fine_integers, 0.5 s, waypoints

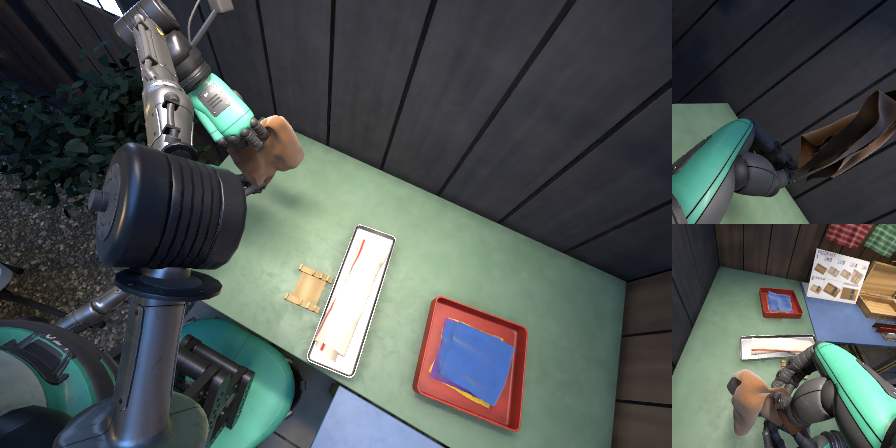R 543 -11 1101, 34 -8 -94, -42 -90 -8, 0, tips 15 41 123, 24 54 125, 6 53 124, -10 43 56, -22 41 51. L 534 12 940, 71 -71 4, -71 -71 1, 0, tips 14 -38 125, 23 -47 125, 5 -48 126, -13 -47 122, -28 -49 109. Base. Camera 238 -305 1560, 41 15 -90, 45 -89 5
54295,-1136,110090,-30093,6949,-5565,0,1494,4098,12270,2382,5414,12522,563,5329,12427,-1011,4268,5621,-2193,4145,5074,53394,1190,94006,17185,-7047,17891,0,1381,-3842,12537,2332,-4675,12453,458,-4816,12576,-1263,-4737,12179,-2803,-4851,10937,0,0,0

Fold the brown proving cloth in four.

54363,-1374,109996,-30190,6484,-5352,0,1703,5197,11859,2213,4809,12271,568,4840,12185,-1058,4214,5668,-2162,4145,5065,53263,1341,94118,17096,-7223,17774,60,1718,-6459,11469,1932,-3575,11953,466,-4140,12184,-1263,-4729,12179,-2795,-4846,10937,12,-13,0
